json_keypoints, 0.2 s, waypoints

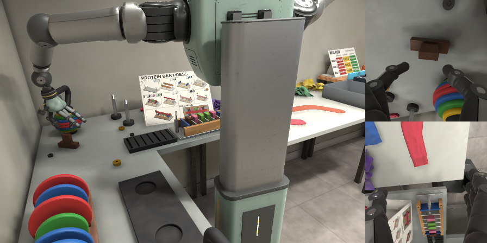R 475 -392 261, 1 0 -100, -99 -12 -1, 126, tips 0 -75 145, 23 74 147, 0 74 147, -23 74 147. L 450 651 116, 9 -13 -99, 48 87 -7, 54, tips 0 37 144, 23 -103 129, 0 -36 146, -23 -102 129. Base. Camera -686 367 548, 89 -23 -39, -26 -96 -4
{"right": {"points": [474.6, -391.9, 381.3, 547.8, -382.8, 261.8, 402.9, -401.1, 260.9], "thumb": [0.0, -75.3, 145.1], "index": [23.0, 73.7, 146.7], "middle": [0.0, 73.7, 146.7], "ring": [-23.0, 73.7, 146.7]}, "left": {"points": [440.0, 666.3, 234.2, 468.1, 683.6, 113.0, 432.3, 618.4, 118.3], "thumb": [0.0, 36.7, 144.5], "index": [23.0, -102.6, 128.8], "middle": [0.0, -35.5, 146.3], "ring": [-23.0, -102.2, 129.1]}, "base": [0.0, 0.0, 0.000]}

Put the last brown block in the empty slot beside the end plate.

{"right": {"points": [474.8, -392.0, 381.2, 547.9, -382.8, 261.6, 403.0, -401.2, 260.8]}, "left": {"points": [441.0, 666.1, 226.5, 469.1, 683.4, 105.2, 433.3, 618.2, 110.6], "thumb": [0.0, 37.7, 144.5], "index": [23.0, -102.7, 128.7], "middle": [0.0, -36.1, 145.9], "ring": [-23.0, -102.0, 129.4]}, "base": [0.0, -0.1, 0.000]}
